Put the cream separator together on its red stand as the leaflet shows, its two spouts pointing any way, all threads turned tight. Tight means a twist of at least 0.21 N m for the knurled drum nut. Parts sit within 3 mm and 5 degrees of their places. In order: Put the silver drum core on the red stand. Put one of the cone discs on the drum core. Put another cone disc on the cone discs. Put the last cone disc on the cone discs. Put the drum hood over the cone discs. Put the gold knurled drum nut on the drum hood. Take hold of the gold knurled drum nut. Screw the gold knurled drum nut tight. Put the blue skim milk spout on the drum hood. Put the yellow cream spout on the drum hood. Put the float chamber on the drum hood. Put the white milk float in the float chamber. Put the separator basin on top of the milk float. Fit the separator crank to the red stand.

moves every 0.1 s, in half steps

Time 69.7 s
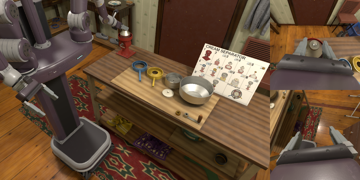C542 R410658391567572484478499402094e372547408 L479672627563556554565500424052e438581566

L473462460
L482466442498504501500
L509488424498512501500
L541516412500520500500
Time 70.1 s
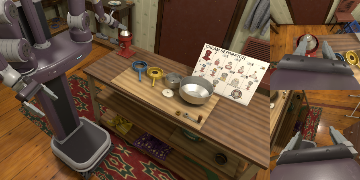C542 R409658391567572484478499403094e372547408 L478666613565556551561500421052e435573558

L559530405500524500500
L563534404498526501500
L562532403498528501500
L559532400500530500500
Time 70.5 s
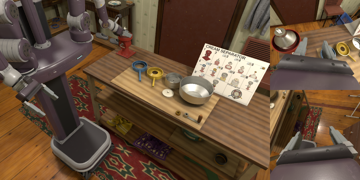C542 R410658391567572484478499402094e372547408 L491672593573557538546501411052e441575554

L559530400499532498500
L559532400499532498500
Re491504484 L559532403499532498500e528516468
L559532400500534500500
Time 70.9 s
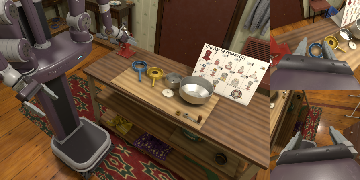C542 R410658391567572484478499402094e372547408 L501677575579556524528501404052e448579550

L558530398500534500500
L558530398499534498500
L556532399497534500500e550516478
L556532399497534500494
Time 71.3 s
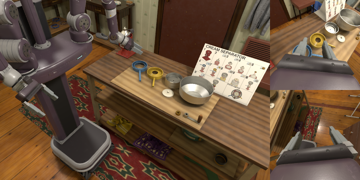C542 R410658391567572484478499402094e372547408 L514683551582557502502500400051e458583545

L556532399500534500500
L555530398500534500500
L553528399499532498500
L553528399499532498500
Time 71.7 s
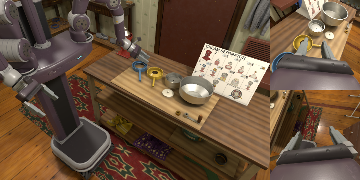C542 R410658391567573484478499402094e372547408 L526689530581556483479501402046e468589537

L553530399499530498500
L552530401498528501500
L552530401498528501500
L552528401499526498500
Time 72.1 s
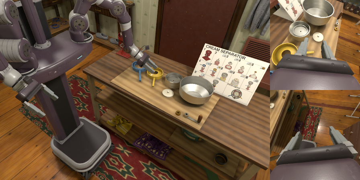C542 R410658391567573484478499402094e372547408 L537695510576557467460500408046e477596527

L552528401499524498500
L550528402500522500500
L550528402498522501500
L552528403498520501500
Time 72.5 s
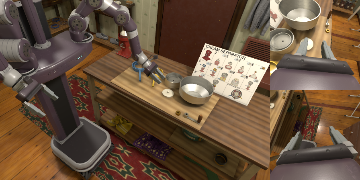C542 R410658391567573484478499402094e372547408 L548701489570557456446500416046e484603516

L550528405499518498500
L550528405499518498500
L550532405500516500500
L550536408500516500500
